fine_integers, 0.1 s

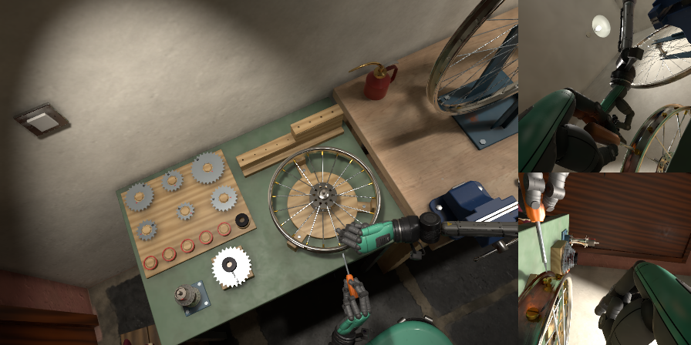R 554 -24 148, 83 36 -42, -25 92 31, 0, tips 21 44 80, 17 48 125, 6 44 75, -10 40 66, -23 39 60. L 432 24 54, 90 -36 24, 40 48 -78, 11, tips 15 -32 124, 24 -58 125, 6 -57 125, -10 -43 56, -22 -42 50. Base. Camera 387 207 1181, 39 -13 -91, -54 -83 -11
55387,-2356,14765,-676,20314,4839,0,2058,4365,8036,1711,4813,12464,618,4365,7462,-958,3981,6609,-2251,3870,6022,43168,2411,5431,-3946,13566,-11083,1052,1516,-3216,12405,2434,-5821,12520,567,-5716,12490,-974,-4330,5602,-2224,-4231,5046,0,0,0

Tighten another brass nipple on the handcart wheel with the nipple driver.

55394,-2369,14753,-675,20315,4842,0,2060,4375,7986,1730,4810,12430,619,4365,7454,-968,4005,6666,-2250,3871,6014,43657,2267,5349,-4077,13515,-11240,0,1856,-5234,11697,2121,-4442,11942,558,-5015,12171,-981,-4337,5596,-2194,-4237,5039,-11,-5,0
